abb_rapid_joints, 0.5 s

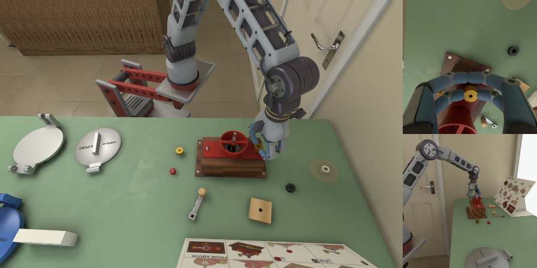R joints 34 31 84 -1 64 10, 821 -348 88, 1 -2 -100, 72 -69 2, 0, tips 19 -8 126, 18 3 125, -18 19 130, -18 -17 130. Torso joints 300. Camera 808 -699 593, -29 50 -81, 89 45 -4
MoveAbsJ [34.2,31.3,83.7,-0.6,64.2,9.8], vmax, fine, tool0;
g_MoveTo 0.0;
Set_thumb [18.5,-8.3,125.8];
Set_index [18.4,3.5,125.2];
Set_middle [-18.4,19.0,129.6];
Set_ring [-18.4,-17.4,129.7];
Set_torso [299.7];

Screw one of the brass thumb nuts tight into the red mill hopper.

MoveAbsJ [34.4,32.3,81.9,-0.8,65.4,29.5], vmax, fine, tool0;
g_MoveTo 7.3;
Set_thumb [18.6,-14.9,129.2];
Set_index [18.4,10.0,129.0];
Set_middle [-18.4,16.4,128.8];
Set_ring [-18.4,-14.5,129.1];
